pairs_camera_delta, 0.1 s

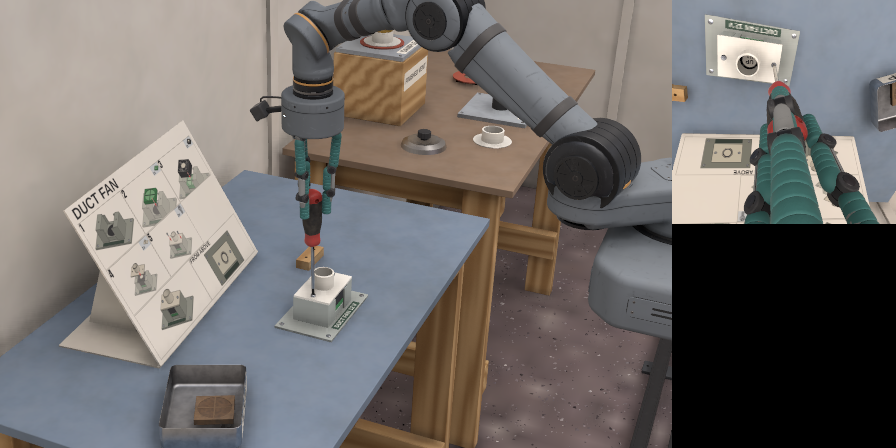R -39 -31 1687, -2 89 46, 48 41 -78, 31. Base. Camera 1792, 2 -89 -45

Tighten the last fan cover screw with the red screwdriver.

position x=-1 y=+2 z=+3 rotation rx=-0.7 ry=+26.9 rz=+14.4 grip=-31 | base forward=+0 left=+0 turn_left=+0.0
